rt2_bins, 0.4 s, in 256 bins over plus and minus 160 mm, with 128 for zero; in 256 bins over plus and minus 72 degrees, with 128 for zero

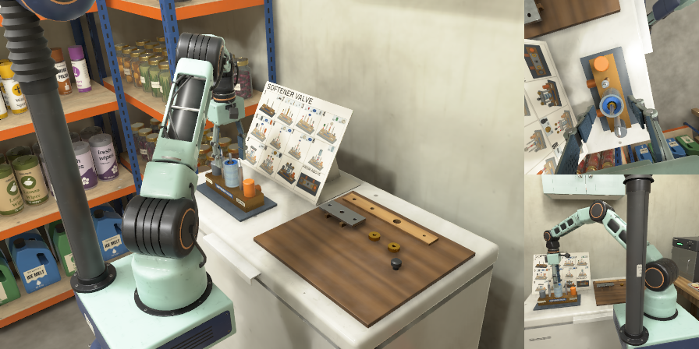R 447 446 144, 0 0 -100, -100 0 0, 71. Base. Camera -235 -722 784, 50 73 -46, 81 -59 -7

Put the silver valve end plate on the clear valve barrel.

0 134 105 176 128 128 128 124 128 128 128
